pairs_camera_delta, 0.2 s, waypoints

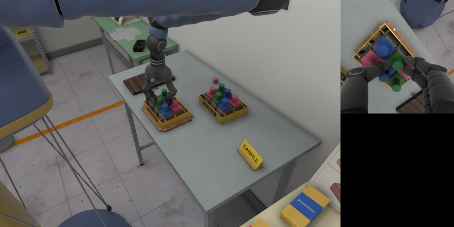R -45 -64 1096, 2 75 66, -96 -17 23, 34, tips 0 -29 177, 15 28 178, -15 27 178. Base. Camera 748, -8 -76 -65

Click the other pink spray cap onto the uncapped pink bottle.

position x=-1 y=-8 z=-6 grip=+12 thumb thumb_x=+0 thumb_y=-7 thumb_z=+0 index index_x=+0 index_y=+7 index_z=+0 middle middle_x=+0 middle_y=+8 middle_z=+0 | base forward=+0 left=+0 turn_left=+0.0
